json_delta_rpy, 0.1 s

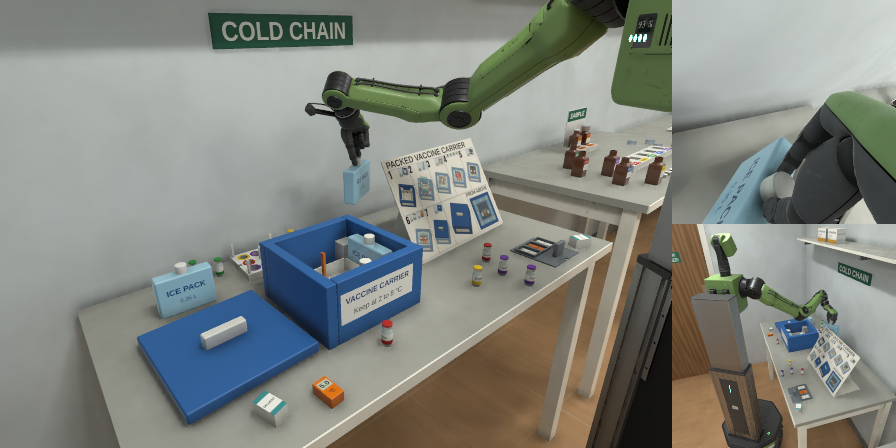R 419 -597 268, -13 3 -99, -42 -91 3, 10, tips 15 29 124, 15 63 125, 7 45 62, -10 43 56. Base. Camera 589 521 548, -9 -92 -39, -99 11 -4

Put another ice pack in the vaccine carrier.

{"arm": {"position": {"x": 7.2, "y": 24.1, "z": 3.9}, "rotation": {"roll": -0.1, "pitch": 0.0, "yaw": 7.9}, "grip": 0.00}}
